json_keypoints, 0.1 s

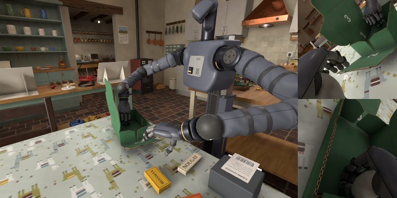R 513 -91 17, 1 -1 -100, 20 98 -1, 4, tips 15 37 124, 21 55 125, 4 57 125, -12 57 121, -28 60 109. L 488 285 95, 26 -34 -90, -47 77 -42, 72, tips 15 -3 124, 21 -89 125, 4 -90 125, -13 -92 122, -27 -90 109. Base. Camera 699 728 433, -35 -88 -30, -93 38 -1
{"right": {"points": [511.5, -89.7, 137.2, 510.4, -102.4, 17.3, 515.2, -79.1, 17.1], "thumb": [15.3, 37.2, 124.0], "index": [20.9, 55.0, 124.9], "middle": [4.1, 56.9, 124.9], "ring": [-12.0, 57.5, 121.4], "little": [-27.7, 59.6, 109.1]}, "left": {"points": [457.4, 326.0, 203.3, 466.7, 320.6, 75.3, 510.0, 249.8, 114.1], "thumb": [15.1, -3.3, 124.4], "index": [20.8, -89.3, 125.2], "middle": [4.1, -90.5, 125.2], "ring": [-12.5, -91.7, 121.8], "little": [-27.3, -89.8, 109.0]}, "base": [0.0, 0.0, 0.000]}

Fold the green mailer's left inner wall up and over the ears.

{"right": {"points": [510.6, -98.1, 113.7, 506.5, -117.1, -6.2, 514.1, -79.7, -6.4], "thumb": [13.0, 26.4, 126.0], "index": [21.7, 62.5, 126.9], "middle": [4.1, 56.9, 124.8], "ring": [-12.0, 57.4, 121.4], "little": [-27.8, 60.0, 109.0]}, "left": {"points": [453.8, 341.1, 174.9, 464.5, 324.5, 49.3, 504.5, 262.4, 88.9], "thumb": [15.0, -8.3, 124.4], "index": [20.8, -85.3, 125.4], "middle": [4.1, -88.3, 125.2], "ring": [-12.5, -87.2, 121.8], "little": [-27.2, -88.0, 109.1]}}
